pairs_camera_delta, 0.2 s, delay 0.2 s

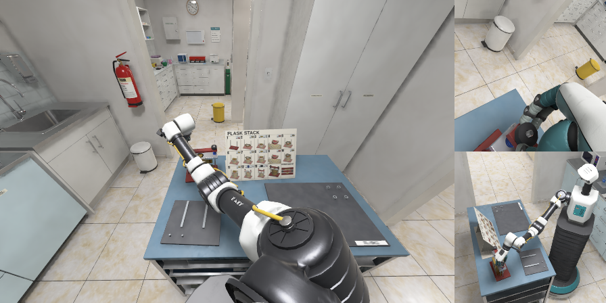R -240 -14 821, 0 79 61, -47 -54 70, 22, tips 14 29 124, 25 64 126, 7 67 125, -10 42 56, -22 41 51. Base. Head -51 38. Camera 1558, 0 -79 -62

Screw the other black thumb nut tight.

position x=+0 y=-1 z=+1 rotation rx=+0.6 ry=+33.5 rz=+25.6 grip=-15 thumb thumb_x=+7 thumb_y=+31 thumb_z=-12 index index_x=-3 index_y=-16 index_z=-6 middle middle_x=-1 middle_y=-14 middle_z=-6 ring ring_x=-1 ring_y=+0 ring_z=+0 little little_x=+0 little_y=+0 little_z=+0 | base forward=+0 left=+0 turn_left=+0.0
